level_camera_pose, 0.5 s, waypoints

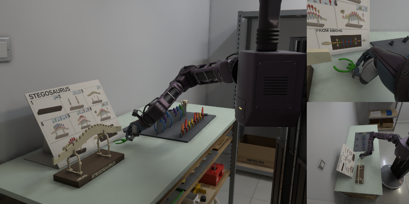R -112 443 1204, -48 86 -16, -33 0 94, 0, tips 14 28 90, 16 45 92, 6 37 57, -8 35 51, -18 34 45. Base. Camera 474, 0 22 98, 100 0 0
R472611551452586484467500594000t500500500i500500500m500500500r500500500l500500500 B500500500

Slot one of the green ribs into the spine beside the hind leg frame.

R470604558462592492459491591000t500503499i500498499l501499501
